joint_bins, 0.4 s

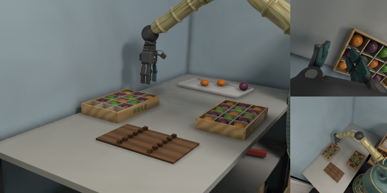R joints 129 4 1 75 -4 -53 -2, 907 -256 897, 0 0 -100, -4 100 0, 58. Torso joints 542. Base. Camera 51 1333 1321, 46 -84 -28, -87 -49 3

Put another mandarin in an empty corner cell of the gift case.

140 148 115 148 122 138 117 133 128 128 128 128
